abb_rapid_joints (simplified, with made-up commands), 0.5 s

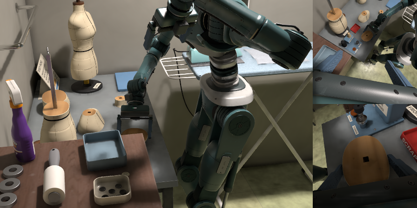R joints 24 32 -72 98 -128 34 -26, 333 22 37, 14 69 -71, 98 -21 0, 110. L joints 92 108 -55 125 -43 94 -39, 255 334 509, 20 -53 -82, -93 -35 0, 109. Torso joints 481. Base. Camera 449 1514 872, -12 -90 -42, -99 15 -3
T_ROB_R: MoveAbsJ [23.8,31.8,-72.2,97.8,-128.5,34.0,-25.6], v10, fine, tool0;
T_ROB_R: g_MoveTo 110.0;
T_ROB_L: MoveAbsJ [92.0,108.0,-55.1,125.2,-42.9,93.8,-38.8], v10, fine, tool0;
T_ROB_L: g_MoveTo 108.6;
Set_torso [481.0];
Set_base [0.0,0.0,0.0];

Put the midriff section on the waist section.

T_ROB_R: MoveAbsJ [23.9,30.3,-72.0,97.1,-129.6,34.8,-24.8], v20, fine, tool0;
T_ROB_R: g_MoveTo 70.0;
